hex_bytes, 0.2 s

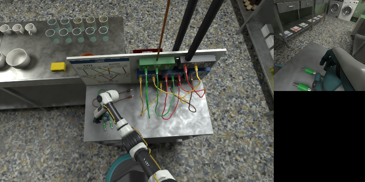R -235 1129 209, 12 88 -46, -97 0 -25, 13, tips 17 28 106, 17 67 108, 6 43 75, -10 40 66, -22 39 59. Base. Camera 2003, -1 93 36, 100 1 0

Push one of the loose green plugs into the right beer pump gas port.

86A8108F2800800800DE4800800800800800800800800800800800800800800800800800800
